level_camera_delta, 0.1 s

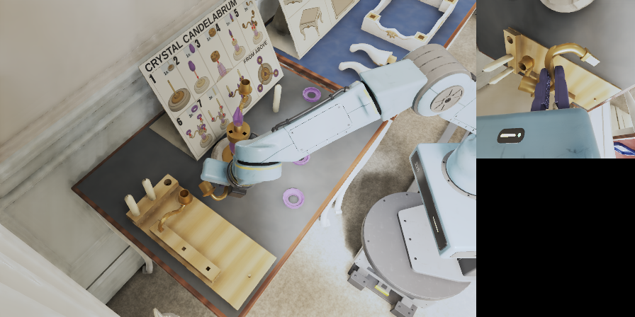R -25 753 421, -30 92 24, 94 33 -7, 9. Camera 878, -1 84 55, 100 1 0

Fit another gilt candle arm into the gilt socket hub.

R491482524527509513491
